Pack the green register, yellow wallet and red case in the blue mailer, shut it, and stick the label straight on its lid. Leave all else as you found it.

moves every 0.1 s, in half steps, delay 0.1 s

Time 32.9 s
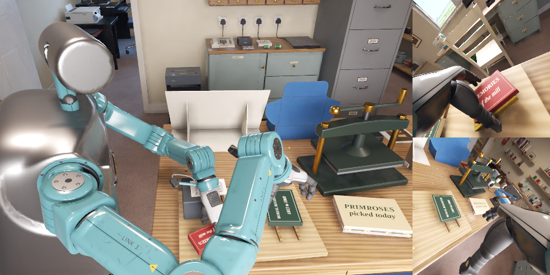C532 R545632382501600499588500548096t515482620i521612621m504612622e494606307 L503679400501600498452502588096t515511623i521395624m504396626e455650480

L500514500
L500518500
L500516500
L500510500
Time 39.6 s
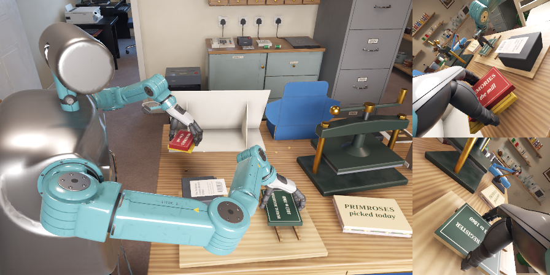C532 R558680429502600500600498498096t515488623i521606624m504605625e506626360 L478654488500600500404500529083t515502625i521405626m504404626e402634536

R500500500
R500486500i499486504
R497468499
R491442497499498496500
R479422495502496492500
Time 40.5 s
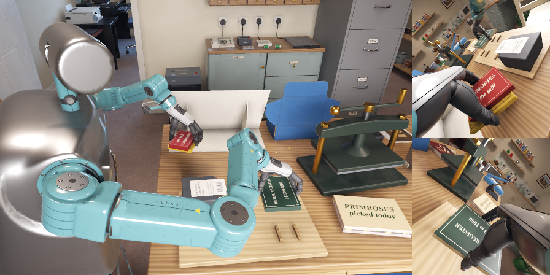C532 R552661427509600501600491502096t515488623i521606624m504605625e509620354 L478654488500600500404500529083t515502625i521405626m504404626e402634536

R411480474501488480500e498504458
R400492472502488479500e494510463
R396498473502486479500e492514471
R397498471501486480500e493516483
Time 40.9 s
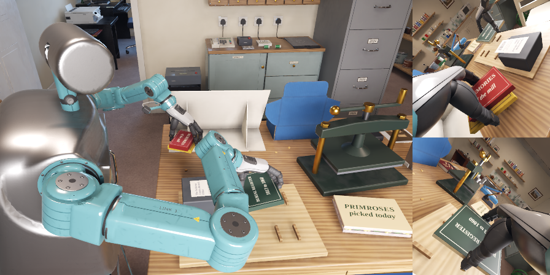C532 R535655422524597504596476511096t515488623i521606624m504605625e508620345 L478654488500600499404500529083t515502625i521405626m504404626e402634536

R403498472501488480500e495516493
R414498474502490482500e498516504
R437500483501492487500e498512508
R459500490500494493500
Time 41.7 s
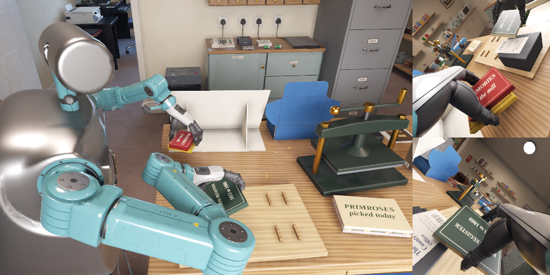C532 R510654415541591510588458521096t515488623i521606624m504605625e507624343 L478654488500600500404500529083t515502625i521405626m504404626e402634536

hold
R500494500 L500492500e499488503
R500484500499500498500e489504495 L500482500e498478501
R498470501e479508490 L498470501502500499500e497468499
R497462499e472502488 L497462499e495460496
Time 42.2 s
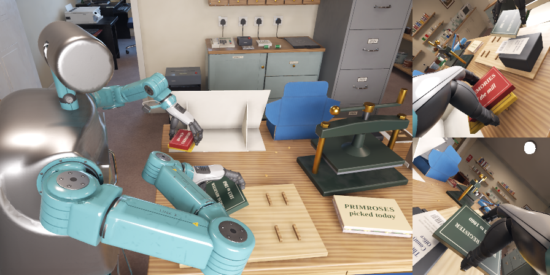C532 R510653415541591509588458521096t515488623i521606624m504605625e506624343 L478652488500600500404500528083t515502625i521405626m504404626e402632536

R497454499502500499500e472492488 L499454498e497454495
R500446500e472490491 L499444498e499452496
R500444500e474486494 L500444500e502452496
R500450500e477480494 L500450500e499456496
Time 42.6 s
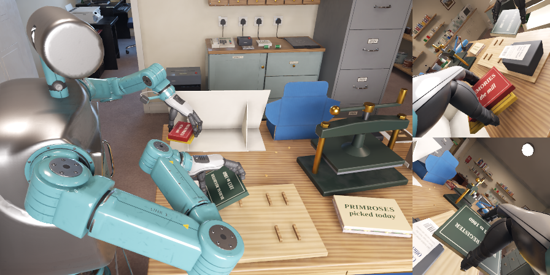C532 R509643415541590510588457521096t515488623i521606624m504605625e500623341 L478643488500600500404500529083t515502625i521405626m504404626e402623535

R500458500e478476493 L500456500e497458495
R500458500e478476493 L500456500e495458496
R499456498e479474495 L500456500e497456495
R499458498e479474495 L499458498e495458496
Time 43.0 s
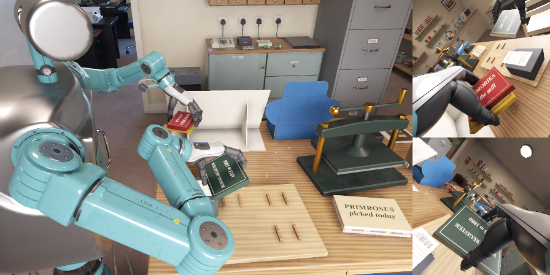C532 R510633415541590510588457521096t515488623i521606624m504605625e495619340 L478633488500600500404500529083t515502625i521405626m504404626e401613534

R500458500e481474496 L500458500e497458495
R500458500e482474498 L500458500e497460495
R500458500e482474498 L500456500e497458495
R500456500e480474499 L500456500e497458495
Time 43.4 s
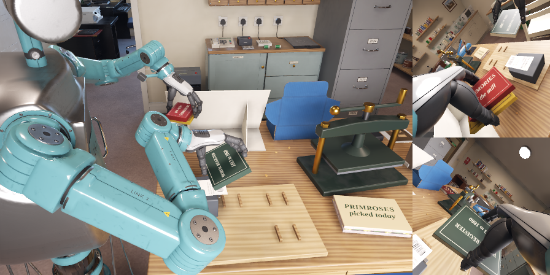C532 R510624415541590510588457521096t515488623i521606624m504605625e491613339 L478624488500600500404500529083t515502625i521405626m504404626e401605533

R498456501e480474499 L500456500e497456495
R498458501e480474499 L500458500e495456496
R500458500e480474499 L500458500e497456495
R500458500e478474500 L500458500t500479502i500519501e498456497
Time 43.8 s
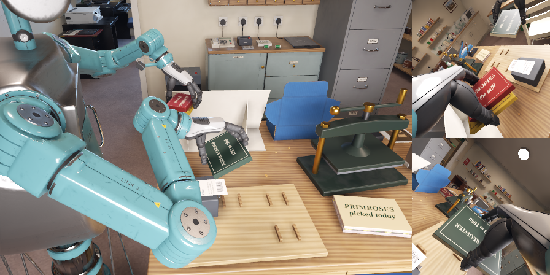C532 R509615415541591510588457521096t515488623i521606624m504605625e487607339 L478615488500600500404500529083t515502625i521405626m504404626e400595532

R500456500e478476503 L500456500e498456497
R500456500e476478504 L500456500e498456497
R500460500e473482504 L500458500e498458497
R500466500e471486503 L500464500e495460496
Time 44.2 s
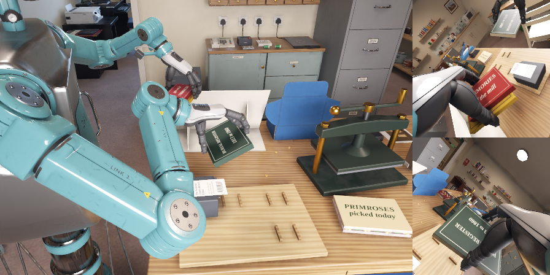C532 R510606415541590510588457521096t515488623i521606624m504605625e482602340 L478606488500600500404500529083t515503625i522405626m504404626e399586532

R500474500500500500500e471492503 L500474500e495466496
R500486500e470506506 L500486500e496480498
Re480514506
L500498500498500501500t502479502i499518501
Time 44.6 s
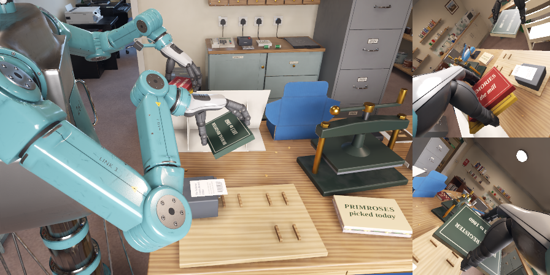C532 R510601415541591510588458521096t515488623i521606624m504605625e476601341 L478601488500600500404500529083t515503625i522405626m504404626e398579531

hold
hold
hold
B500501499
B499504498
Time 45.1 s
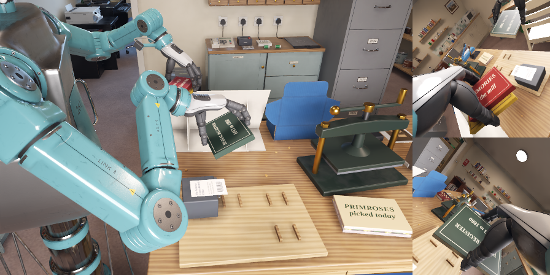C532 R510601415541591510588458521096t515488623i521606624m504605625e475602341 L478601488500600500404500529084t515503625i521405626m504404626e398580531

B498509495
B497514492
B496520489
B495524487
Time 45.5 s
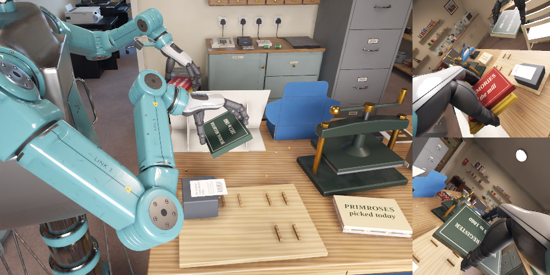C532 R508601417541591509588458520096t515488623i521606624m504605625e472602343 L478601490500600500405500530084t515503625i521405626m504404626e398580534

B494529484
B493533482
B492538479
R498498501 B492542477
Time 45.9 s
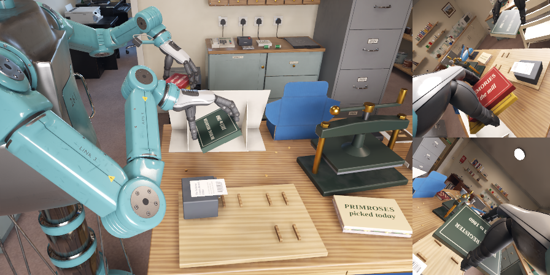C532 R503601422542591507589458516096t515488623i521606624m504605625e463602350 L475601497500600500406500534084t515503625i521405626m504404626e398580545

B491546475
B490550472
B490553470
B489557469
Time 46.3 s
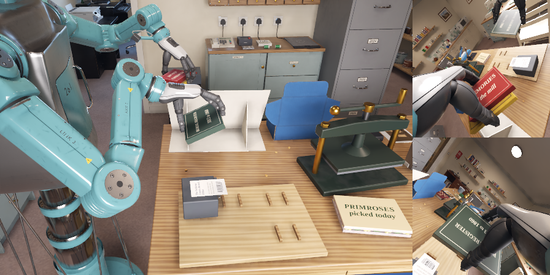C532 R494601432542591504590458509096t515488623i521606624m504605625e449602363 L473601508500600500409500542084t515503625i521405626m504404626e400580562

B489560467
B488562465
B488565464
B488567463
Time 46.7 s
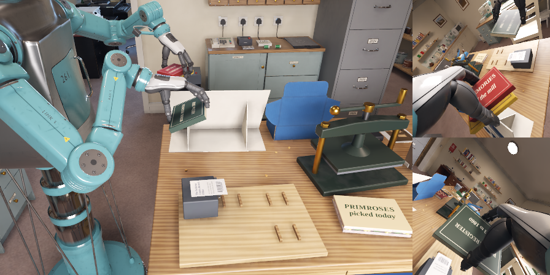C532 R484601445542591500591458500096t515488623i521606624m504605625e432602381 L470601523500600500414500550084t515503625i521405626m504404626e403580584

B488569462
B487570461
B487572460
B487573460
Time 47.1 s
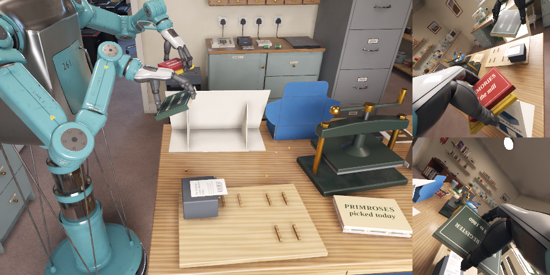C532 R474601462542591495590458489096t515488623i521606624m504605625e415602404 L470601541500600500420500560084t515503625i521405626m504404626e410580609

B486573460
B486572460
B487572460
B487572460
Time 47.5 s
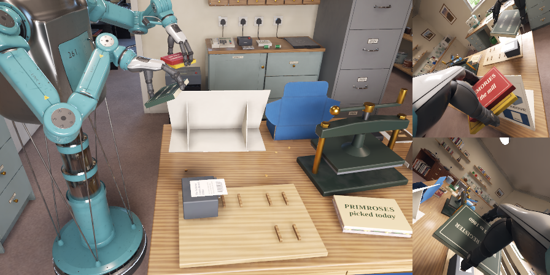C532 R466601481541591490588458478096t515488623i521606624m504605625e400602431 L471601560500600500428500570084t515503625i521405626m504404626e420580635

B487571460
B487570461
B488568463
Rt500520504 B488566464
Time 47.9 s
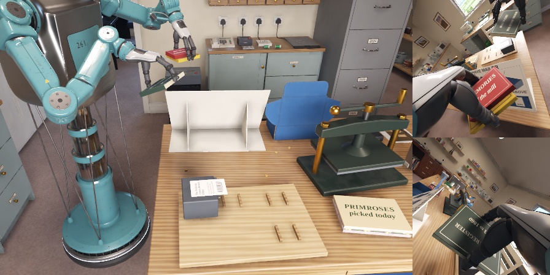C532 R460601500540591485585458468096t515488623i521606624m504605625e389602458 L475601578500600500437500578084t515503625i521405626m504404626e434580658

B488564465
B488561466
B489558467
B490555469
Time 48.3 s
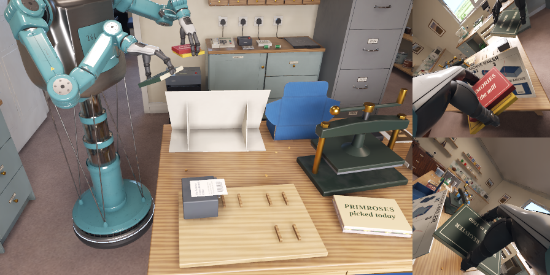C532 R457601518538591480581458459096t515488623i521606624m504605625e382602484 L480601594500600500446500584084t515503625i521405626m504404626e448580678

B490552472
B490548474
B491544476
B492539478
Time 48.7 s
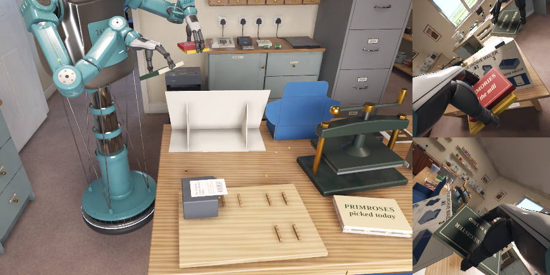C532 R456601533536591477577458452096t515488623i521606624m504605625e378602506 L486601606500600500453500589084t515503625i521405626m504404626e461580693

B493535480
B494531482
B495526485
B496521488
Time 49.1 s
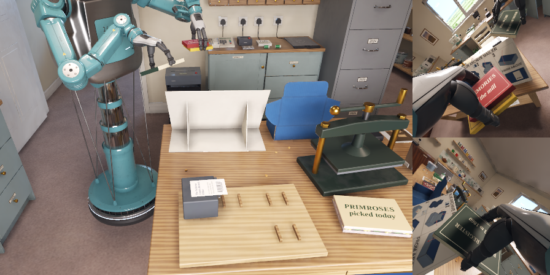C532 R456601543534591475573458447096t515488623i521606624m504605625e377602521 L490601614500600500459500591084t515503625i521405626m504404626e471580702

B496516491
B497512494
B499507497
B500503498
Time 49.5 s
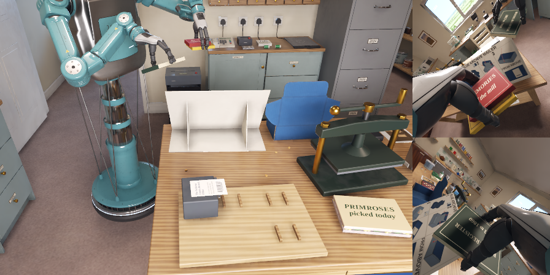C532 R456601548533591474572458445096t515488623i521606624m504605625e376602528 L493601618500600500462500592084t515503625i521405626m504404626e476580707

B501503498
B503508495
B504513492
B506518489
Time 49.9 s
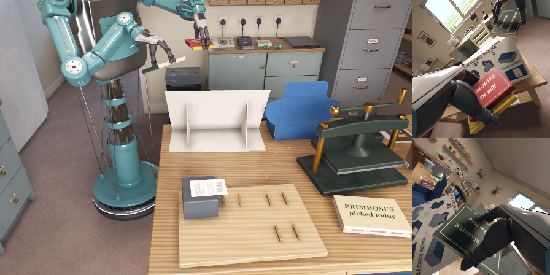C532 R456601548533591474571458444096t515488623i521606624m504605625e377602529 L494600618500600500463500593084t515503625i521405626m504404626e478580707

B508523486
B509528483
B511532480
B513536478
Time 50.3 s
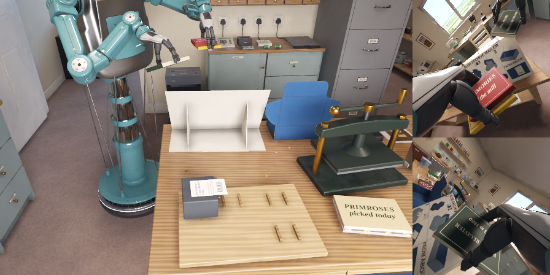C532 R461601551532591472569458441096t515488623i521606624m504605625e381602536 L501601619500600500467500594084t515503625i521405626m504404626e489580709

B514540476
B515544473
B517548471
B518551469
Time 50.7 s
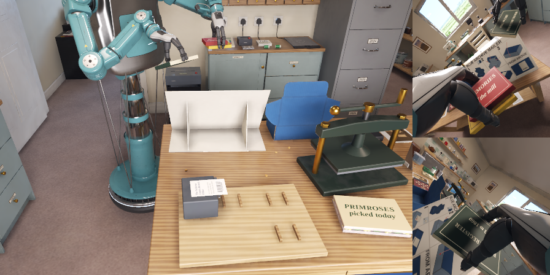C532 R470601556530591470564458436096t515488623i521606624m504605625e388602546 L515601621500600500474500596084t515503625i521405626m504404626e509580712

B520554467
B521556464
B522559463
B522562462
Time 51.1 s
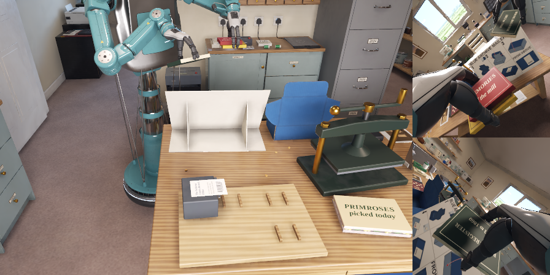C532 R482601561527591467558458430096t515488623i521606624m504605625e400602560 L534601622500600500483500599084t515503625i521405626m504404626e537579712

B523564461
B524566459
B525567458
B526568458
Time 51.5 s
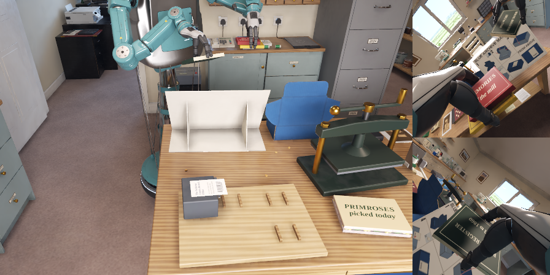C532 R497601567523591464549457424096t515488623i521606624m504605625e416602575 L556601620500600500495500600084t515503625i521405626m504404626e570579710

B526569457
B526569457
B526569457
Lt502478502i499519501m499505501 B526569457
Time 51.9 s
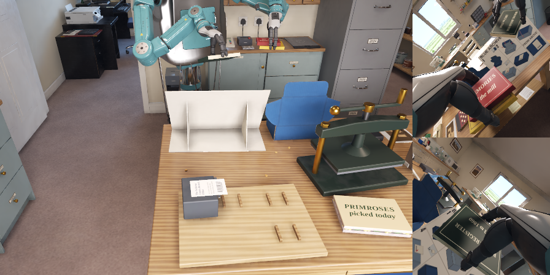C532 R515601570518591461539458418096t515488623i521606624m504605625e435602589 L579601615500600500509500600084t515503625i521405626m504404626e605579702

B525569457
B525568458
B525567459
B524565460
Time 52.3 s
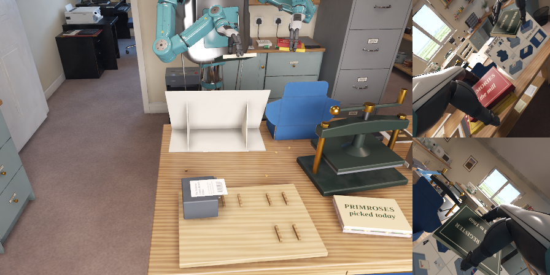C532 R532601570513591459527458414096t515488623i521606624m504605625e455602600 L602601607500600500521500598083t516503625i521405626m503405627e639580690

Rt501521504m501496500 B523563461
B522561462
B521558463
B520556465
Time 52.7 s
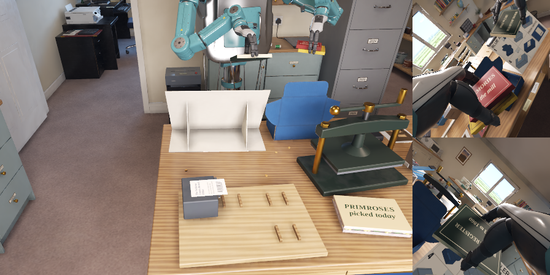C532 R548601569508591458517458411096t515488623i521606624m504605625e475602608 L622601597500600500533500594083t516503625i521405626m503405627e669579675

B519553468
B518550470
B517546471
Lt500478502m500505500 B515542473
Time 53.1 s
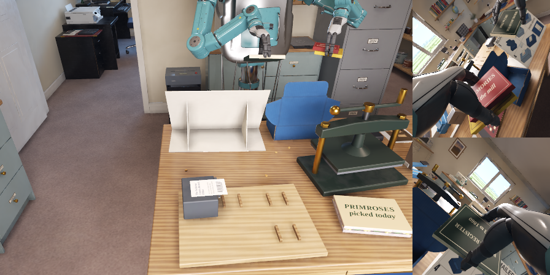C532 R561601567503591458508458410096t515488623i521606624m504605625e493602612 L638601587500600500542500591083t516503625i521405626m503405627e692579660

B514538476
B512535479
B510531482
B509526484
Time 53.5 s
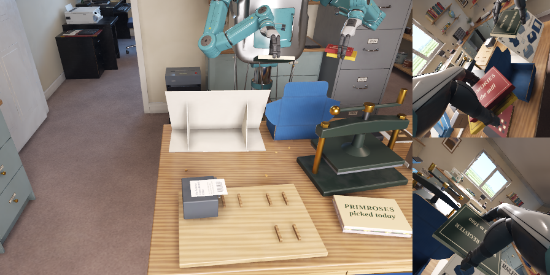C532 R570601564500591458501458409096t515488623i521606624m504605625e506602614 L648601578500600500549500587083t516503625i521405626m503405627e708579647

B507521487
B505516490
B504511493
B503507496
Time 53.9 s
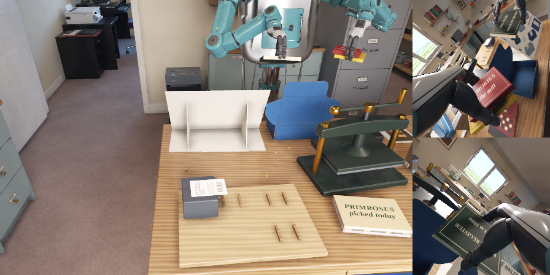C532 R576601562498591458497458409096t515488623i521606624m504605625e513602615 L654601574500600500553500585083t516503625i521406626m503405627e716580639

hold
hold
hold
Lt499478502i500519501
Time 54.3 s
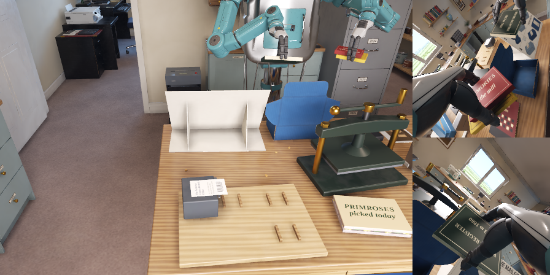C532 R577601562498591458497458409096t515488623i521606624m504605625e514602615 L655601572500600500553500585083t516503625i521406626m503405627e718580638

hold
hold
hold
R506512505502500499500
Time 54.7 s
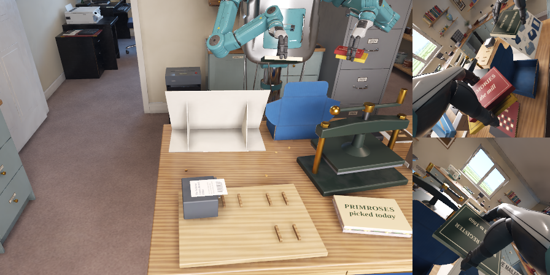C532 R577601562498591458497458409096t515488623i521606624m504605625e514602615 L655601573500600500553500585083t514504625i521406626m504405627e718580638

R515530511504500499500
R529556517507500500500
R538576523510500500500
R542588522510500500500e523528526
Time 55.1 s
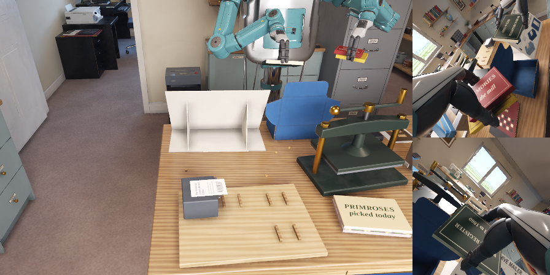C532 R580607564498592460496460408096t515488623i521606624m504605625e516605618 L655601573500600500553500585083t514504625i521406626m504405627e718579638

R543590519509500499500e522524524
R544592514509500499500t502521504m500496500e524522524 Lt502478502
R542592508512500499500e528520522
R542592505512498499500e531518520
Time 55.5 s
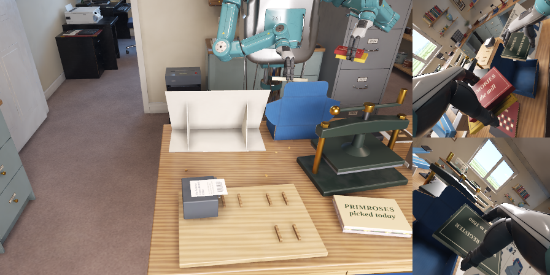C532 R589627568498594467496467406096t515488623i521606624m504605625e522610623 L655601573500600500553500585083t514504625i521406626m504405627e718579638

R543592502509498499500e531516517
R539588500509500499500e534514513
R536578502509500499500t500520504m500496501e532510512
R527556501506500498500e525506507
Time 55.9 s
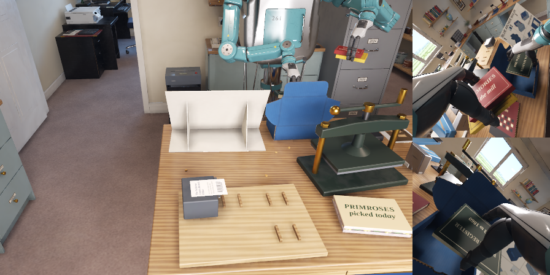C532 R598647568498597474497474403096t516488623i521606624m504605625e529614627 L655601573500600500553500585084t515504625i521406626m504405627e718580638

R517534500
R506516501
R501504502
hold
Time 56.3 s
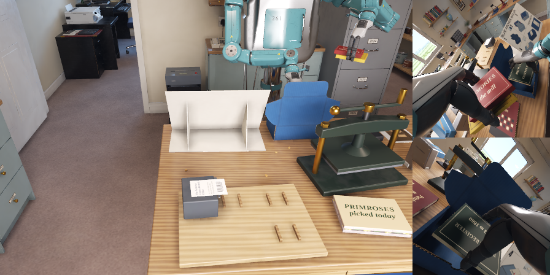C532 R602655569499597477496477403096t516488623i521606624m504605625e533615628 L655601573500600500553500585084t515504625i521406626m504405627e718580638

hold
R499508496
R500518490
R500532483
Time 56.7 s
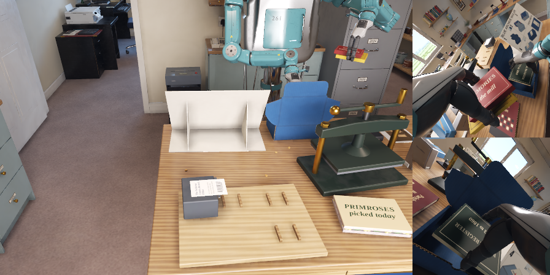C532 R602657568499597477496477403096t516488623i521606624m504605625e533615628 L655601573500600500553500585084t515504625i521406626m504405627e718580638

R501544480
R499552481
R501554487502498499500
R501554494 Lt503478502i499519501
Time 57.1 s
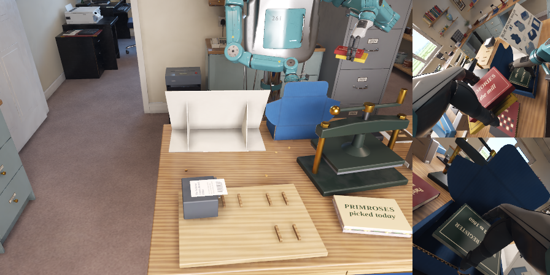C532 R602667564499597477496477403096t516488623i521606624m504605625e535615628 L655601573500600500553500585084t515504625i521406626m504405627e718580638

R499552498500500500500
R500550500t499521504e516500501
R500546500
R500538500
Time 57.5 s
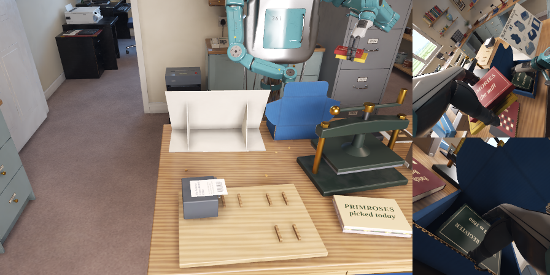C532 R602678564499597478497478403096t515488623i521606624m504605625e539616629 L655601573500600500553500585083t517504625i521406626m503405627e718579638

R499530503t500516504i500490503m500497500
R500516500t501505501i500497501m500499500
Rt501500500i500501500m500501500
Rt501499500i500501499 Lt500478502
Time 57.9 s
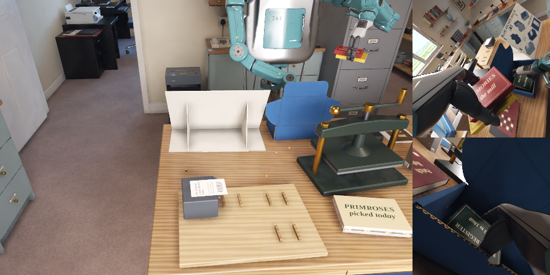C532 R602683564499597478497478403096t515486622i521606624m504605625e541616630 L655601573500600500553500585083t517504625i521406626m503405627e718579638

Rt500499500i500502499m500502500
Rt500497499i500504498m500503499
Rt500499499i500501499m500502499
Ri500500501
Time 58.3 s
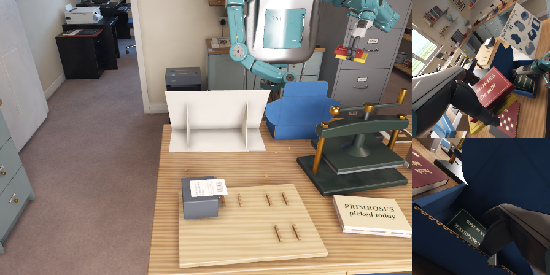C532 R602683564499597478497478403096t515485622i521608623m504608625e541616630 L655601573500600500553500585083t516504625i521406626m503405627e718579638

hold
hold
Rt500498500
R501498502
R501488502 Lt499478502
